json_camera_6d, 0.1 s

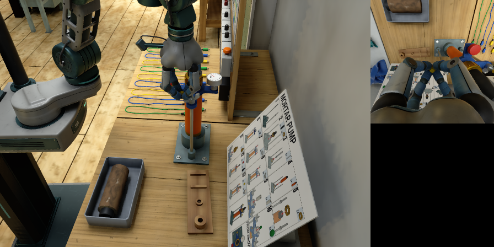R -8 -84 821, 1 75 67, 77 -43 47, 10, tips 0 -15 156, 15 0 156, 0 13 157, -13 0 157. Base. Camera 794, -1 -74 -67
{"arm": {"position": [-0.008, -0.084, 0.821], "rotation": [-0.638, -0.506, 0.580, 0.770, -0.433, 0.470], "gripper": 0.010, "thumb": [0.000, -0.015, 0.156], "index": [0.015, 0.000, 0.156], "middle": [0.000, 0.013, 0.157], "ring": [-0.013, 0.000, 0.157]}, "base": [0.000, 0.000, 0.000]}

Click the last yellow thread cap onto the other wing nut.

{"arm": {"position": [0.015, -0.107, 0.840], "rotation": [-0.639, -0.507, 0.578, 0.769, -0.434, 0.470], "gripper": 0.000, "thumb": [0.000, -0.002, 0.150], "index": [-0.005, 0.000, 0.144], "middle": [0.000, -0.008, 0.144], "ring": [0.008, 0.000, 0.144]}, "base": [0.000, 0.000, 0.000]}
